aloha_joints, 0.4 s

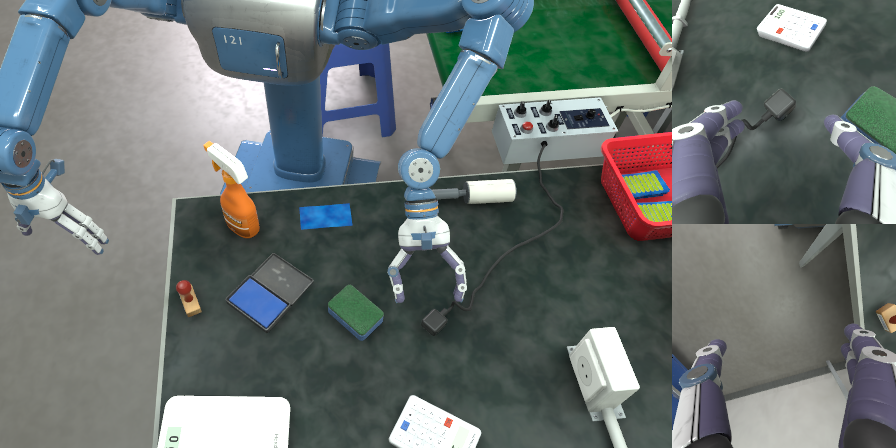R joints 132 0 62 0 -69 -90, 659 -224 893, 0 0 -100, 0 100 0, 126, tips 0 -75 146, 12 74 147, -12 74 147. L joints 154 53 115 48 34 -6, 597 457 823, 66 25 -71, 19 -97 -17, 91, tips 0 54 145, 12 -53 147, -12 -53 147. Torso joints 565. Camera 1135 399 1776, -56 -12 -82, -21 98 0
[2.686, 0.925, 2.003, 0.830, 0.599, -0.109, 0.72, 0.000, 0.054, 0.145, 0.012, -0.053, 0.147, -0.012, -0.053, 0.147, 2.304, 0.000, 1.083, 0.000, -1.206, -1.570, 1.00, 0.000, -0.075, 0.146, 0.012, 0.074, 0.147, -0.012, 0.074, 0.147, 0.565]

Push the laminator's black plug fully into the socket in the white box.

[2.692, 0.972, 2.010, 0.775, 0.615, -0.126, 0.73, 0.000, 0.054, 0.145, 0.012, -0.054, 0.147, -0.012, -0.054, 0.147, 2.305, -0.001, 1.084, 0.000, -1.205, -1.570, 1.00, 0.000, -0.075, 0.146, 0.012, 0.074, 0.147, -0.012, 0.074, 0.147, 0.565]
